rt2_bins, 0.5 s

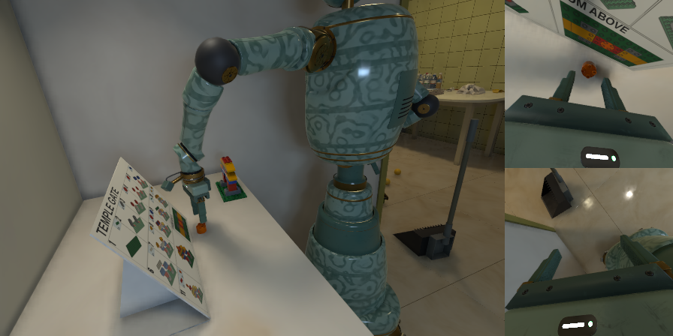R 26 -334 732, -34 -30 -89, -62 78 -3, 110. L 242 555 822, 0 1 -100, 97 -25 0, 50. Base. Camera -381 920 1240, 66 -65 -37, -72 -69 -8

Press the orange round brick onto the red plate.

0 128 128 128 128 128 128 0 128 129 119 128 128 129 140 128 128 128
